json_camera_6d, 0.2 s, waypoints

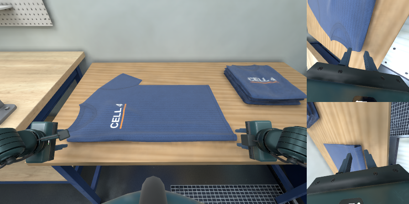R 313 129 509, 1 18 98, 1 98 -18, 38. L -321 132 506, 1 19 98, 1 98 -19, 37. Base. Head 0 42. Camera 1290, 0 -74 -67
{"right": {"position": [0.313, 0.129, 0.509], "rotation": [1.000, -0.008, -0.007, 0.006, 0.983, -0.184], "gripper": 0.038}, "left": {"position": [-0.321, 0.132, 0.506], "rotation": [1.000, -0.009, -0.004, 0.008, 0.983, -0.185], "gripper": 0.037}, "base": [0.000, 0.000, 0.000], "head": [-0.001, 0.735]}

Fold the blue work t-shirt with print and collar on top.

{"right": {"position": [0.313, 0.117, 0.501], "rotation": [1.000, -0.009, -0.006, 0.006, 0.961, -0.277], "gripper": 0.042}, "left": {"position": [-0.321, 0.119, 0.498], "rotation": [1.000, -0.010, -0.003, 0.008, 0.960, -0.279], "gripper": 0.041}, "base": [0.000, 0.000, 0.000], "head": [-0.001, 0.734]}
